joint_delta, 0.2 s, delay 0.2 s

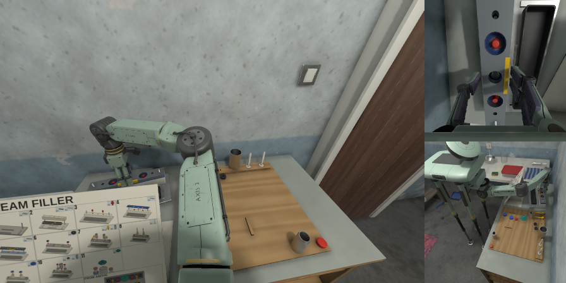R joints 9 105 -97 76 -74 87 145, 757 293 864, 0 0 -100, -99 -17 0, 60. Torso joints 612. Base. Head -9 34. Camera 244 -13 1361, 82 -12 -55, -15 -99 0

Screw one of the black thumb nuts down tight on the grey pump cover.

R536546536505536543479500 B500500500
